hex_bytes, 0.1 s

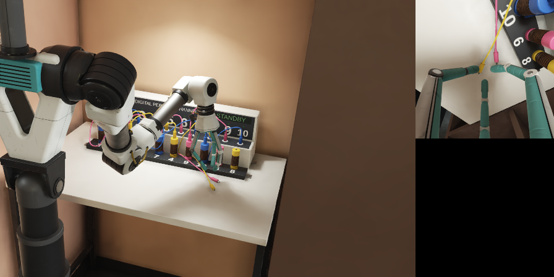R 71 784 1426, 15 99 -6, 97 -14 21, 27, tips 0 -20 199, 17 10 199, -17 10 200. Base. Camera 864, 3 43 90, 100 -8 0

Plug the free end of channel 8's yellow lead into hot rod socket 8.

7F3820899888795772D86800800800800800800800800800800800800
